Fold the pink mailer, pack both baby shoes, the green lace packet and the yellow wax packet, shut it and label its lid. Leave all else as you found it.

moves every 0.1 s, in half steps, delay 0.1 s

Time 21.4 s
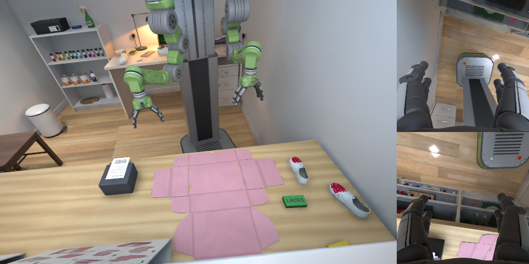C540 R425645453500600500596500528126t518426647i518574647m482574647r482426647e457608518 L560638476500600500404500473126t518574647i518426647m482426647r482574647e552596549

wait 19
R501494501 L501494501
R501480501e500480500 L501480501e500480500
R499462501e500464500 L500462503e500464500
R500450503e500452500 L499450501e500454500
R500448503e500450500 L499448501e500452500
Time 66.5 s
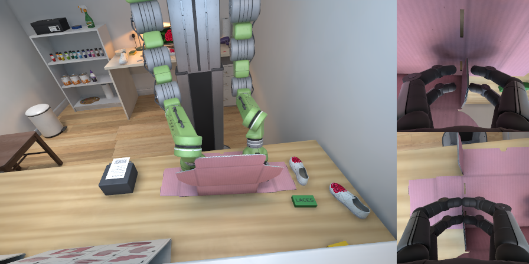C540 R489654373500593537600500499000t519492630i518505630m482508629r482493630e465592423 L547664364500591458600500501025t519521631i518480630m482479630r482520630e548612467

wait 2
R498504504 L500494503499500499500
R498506504 L501472516494500500500
R498510507t500500499i500498499 L501448531490500501500
L503436551484502501500
L503438567476502500500
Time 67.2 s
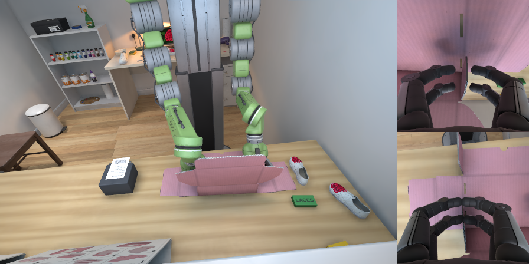C540 R489655373500593537600500499000t519492630i518505630m482508629r482493630e465593423 L547657368500589454600500500025t519521631i518480630m482479630r482521630e548613476

Rt500502500 L503456584467500500500
Ri500498499 L502474592463500501500
L502488592462500499500
L502494587465500500500
L500498572470500500500
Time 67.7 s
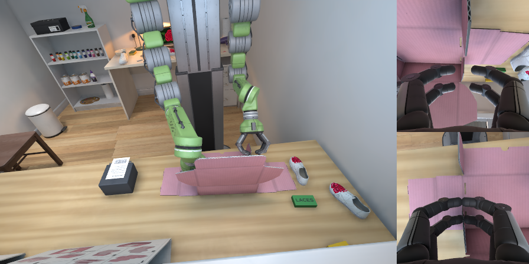C540 R489655373500593537600500499000t519492630i518505630m482508630r482493630e465593423 L548648388500572431600500500025t519521631i518480630m482479630r482521630e548607512

L500498554476500500500
L500500530486500499500
L499500511
hold
hold
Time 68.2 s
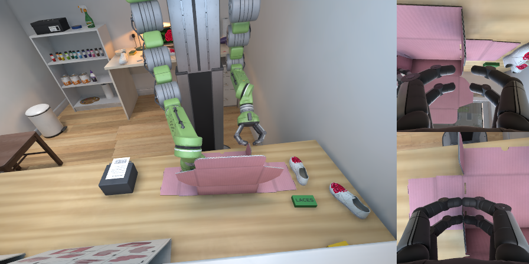C540 R489655373500593537600500499000t519492630i518505630m482508630r482493630e465592423 L548648397500562421600500500025t519521631i518480630m482479630r482521630e547602523

hold
hold
L500500500
L500502500
hold
hold
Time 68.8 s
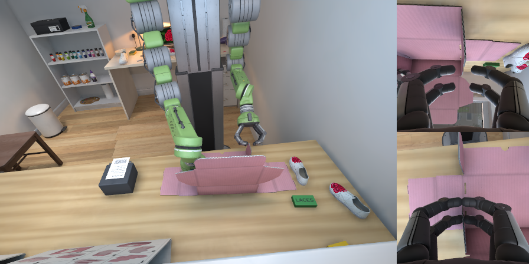C540 R489655373500593537600500499000t519492630i518505630m482508630r482493630e465593423 L549648397500562421600500500025t519521631i518480630m482479630r482521630e547602523

hold
L498528507479502500500
L497556511457502501500
L498564515460500501500
L497552511475500499500t500496500i500502500m500502500r500498500
L497532505489500499500t500494500i500505500m500505500r500495500
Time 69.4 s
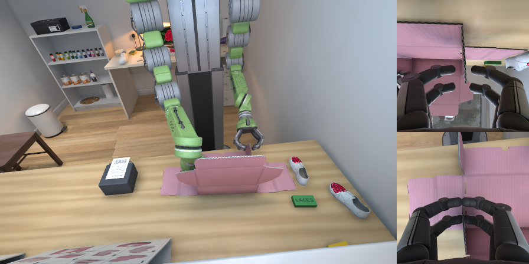C540 R489655373500593537600500499000t519492630i518505630m482508630r482493630e465593423 L548657398499544410600500499025t519521631i518480630m482479630r482521630e547601526

hold
Lt500496500i500505500m500505500r500495500
Li500505500m500505500r500495500
Lt500498500i500505500m500505500r500495500
Lt500497500i500505500m500505500r500495500
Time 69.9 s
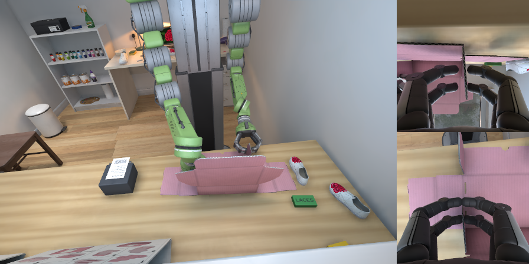C540 R489655373500593537600500499000t519492630i518505630m482508630r482493630e465593423 L548660399499541409600500499011t519514631i518486630m482486631r482514630e548601525

Lt500497500i500505500m500505500r500495500
Lt500496500i500505500m500505500r500495500
Rt500501499 Lt500496500i500505500m500505500r500495500
Lt500496500i500499500m500505500r500501500
Lt500496500i500499500m500500499r500501500
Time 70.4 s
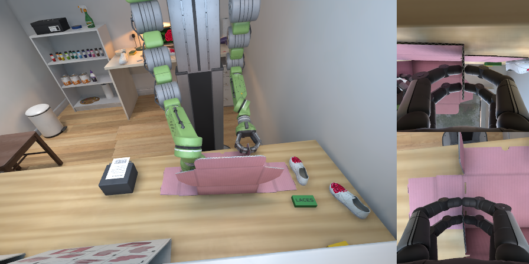C540 R489655373500593537600500499000t519492630i518505630m482508630r482493630e465592423 L548660399499541409600500499001t519509631i518492631m482492631r482508631e548601525

Lt500499498i500505497m500504497r500495497
Lt500494494i500514492m500512492r500485491
Lt500489490i500520486m500519486r500480486
Lt500487491i500521485m500521485r500479485
hold
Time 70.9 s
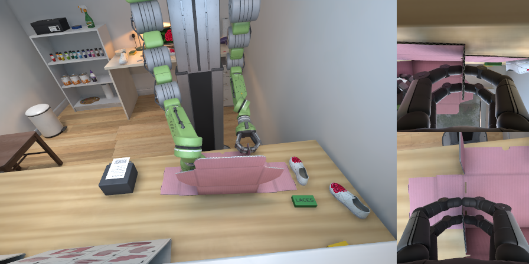C540 R489655373500593537600500499000t519492630i518505630m482508630r482493630e465593423 L548660398499541409600500499000t519507629i518493630m482493630r482507630e548601525

L497496497510500499500
L498494491521500500500
L499490484533500500500
L501490480540500499500
L500490479545500500500
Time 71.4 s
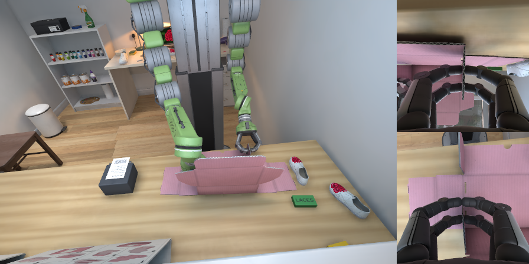C540 R489655373500593537600500499000t519492630i518505630m482508630r482493630e465592423 L548659396499559419600500498000t519507630i518493630m482493630r482508630e548603521

L500490476550498498500
L500492476551498500500
L499494474551500500500
L499496474551500500500
L499498474552500499500
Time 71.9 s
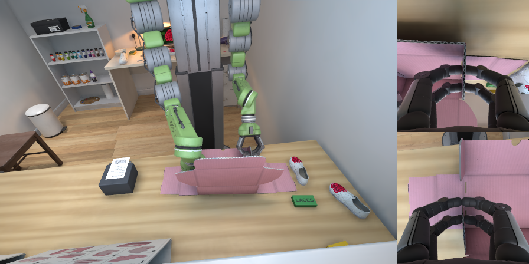C540 R489655373500593537600500499000t519492630i518505630m482508630r482493630e465593423 L548659391499586450600500499000t519507630i518494631m482493630r482508630e548611499

L497500476554500500500
L497504476554500500500
L499506474552500499500
L499506474552500499500
L498508477551500500500
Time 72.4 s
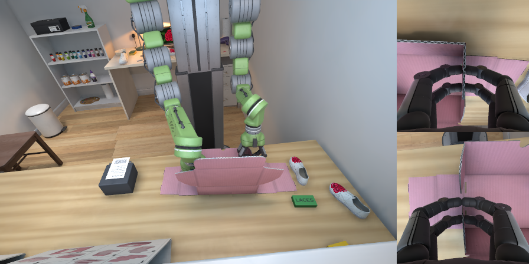C540 R489656373500593537600500499000t519492630i518505630m482508630r482493630e465593423 L548661386500600492600500499000t519507630i518494631m482493630r482508630e548611467

L500510479548500500500
L500510482544500501500
L499510484540500499500i500521484m500520486
L498508489534500499500
L498508491528500499500
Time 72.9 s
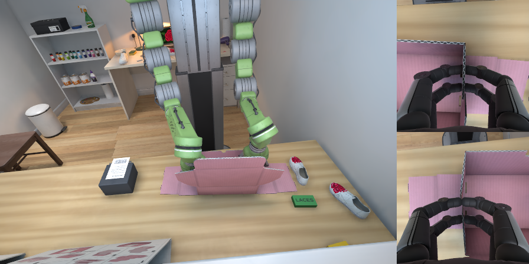C540 R489656373500593537600500499000t519492630i518505630m482508630r482493630e465593424 L548663382500596528600500499000t519507630i518494631m482493630r482508630e548602442

R500504506492500500500 L497506494524500500500
R500506508479500500500 L499504496518500500500
R498508510472502501500
R498506507470502500500
R497506505472500498500
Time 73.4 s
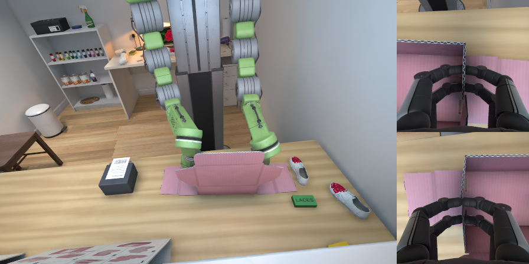C540 R489657373500598521600500498000t519492630i518505630m482508630r482493630e463600434 L548664381500592540600500499000t519507630i518494631m482493630r482508630e548598433

R498506504476498500500t500503499i500495497m500494498r500506497
R500504503484500501500t500508495i500487491m500486492r500514491 Li500521483r500479486
R500504503493500501500t500512492i500480485m500479486r500521485
R498504504t500512492m500479485
Rr500521485
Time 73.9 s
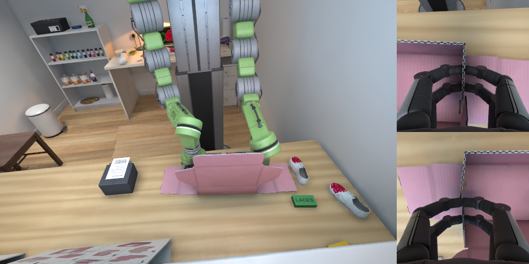C540 R489657373500600509600500499000t519494628i518504629m482508630r482493630e462603440 L548664381500592540600500499000t519507630i518493631m482493630r482508630e548598433

Lt500490492i500518486m500517489r500483489
Lt500496497i500507495m500507496r500493496
Lt500501500i500500501m500500501r500500501
Li500499500m500499500r500501500
Lt500502500i500498500m500498500r500502500
Lt500502499i500498499m500498499r500502499
Lt500505499i500494499m500495499r500505499
Lt500510500i500489499m500489500r500510500
Lt500510501i500489500m500489501r500510501
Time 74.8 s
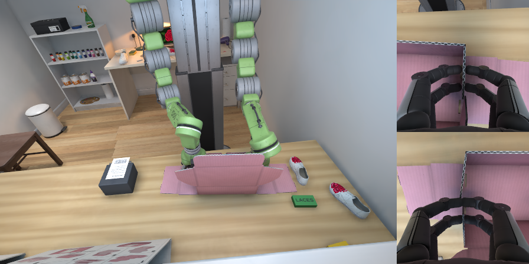C540 R489657373500600509600500499000t519494628i518504629m482508630r482493630e462603440 L548664381500592540600500499008t519513630i518489631m482489630r482512630e548598433

hold
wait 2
Lm500499500r500501500
hold
hold
L499494493487500501500
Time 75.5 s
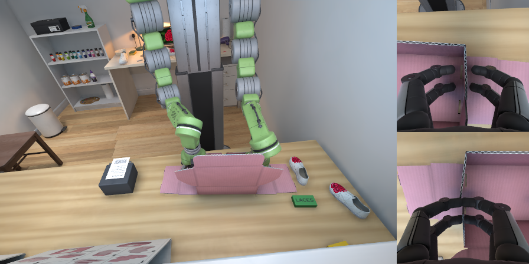C540 R489657373500600509600500499000t519494628i518504629m482508630r482493630e462603440 L548664381500592540600500499026t519521631i518479631m482479631r482521631e548598433

L500490482472500501500
L499488474463502501500
L499486474460502501500
L499488474460502501500
L500488476463502501500
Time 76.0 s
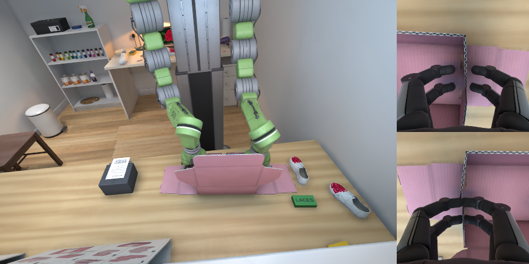C540 R489657373500600509600500499000t519494628i518504629m482508630r482493630e462603440 L547662375500599515600500497026t519521631i518479631m482479631r482521631e548604444

L499492484475502499500
L499496493
L497500500497500500500
L500498500t500497500i500503500m500503500r500497500
Lt500494500i500505500m500505500r500495500
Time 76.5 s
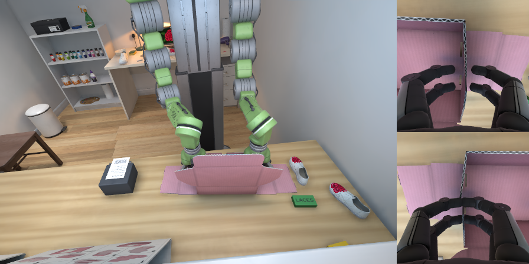C540 R489657373500600509600500499000t519494628i518504629m482508630r482493630e462603440 L547661371500600500600500496026t519521631i518479631m482479631r482521631e548606448

Li500505500m500505500r500495500
Lt500496500i500505500m500505500r500495500
Lt500497500i500505500m500505500r500495500
Li500505500m500505500r500495500
Lt500497500i500505500m500505500r500495500
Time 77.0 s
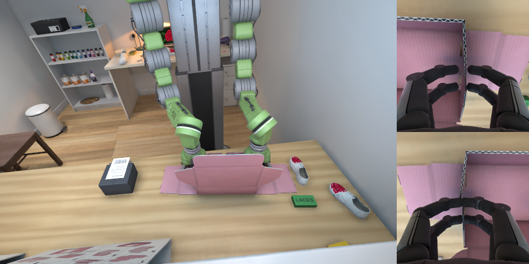C540 R489657373500600509600500499000t519494628i518504629m482508630r482493630e462603440 L548661371500600500600500497012t519514631i518486631m482486631r482514631e548606448

Lt500496500i500505500m500505500r500494500
Lt500496500i500505500m500505500r500494500
Lt500496500i500506500m500505500r500494500
Lt500496499m500501499r500499499
Lt500500499i500502499m500503498r500497498
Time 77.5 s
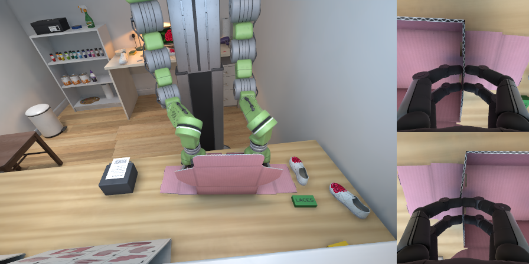C540 R489657373500600509600500499000t519494628i518504629m482508630r482493630e462603440 L548661371500600500600500497000t519509632i518493632m482492632r482508632e548606448

Lt500498497i500504496m500506496r500494496
Lt500496496i500507494m500509495r500491494
Lt500495497i500507495m500509495r500491495
L497504503
L494510503
L494512503
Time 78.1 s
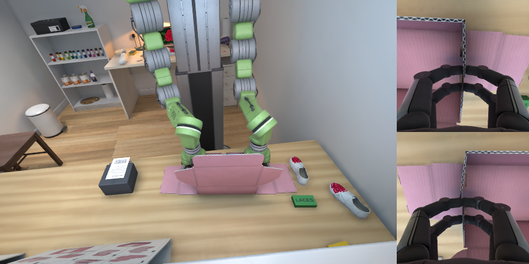C540 R489657373500600509600500499000t519494628i518504629m482508630r482493630e462603440 L547661371500600500600500497000t519509630i518494630m482492630r482507630e548606448

L497516503
L498516504
hold
hold
hold
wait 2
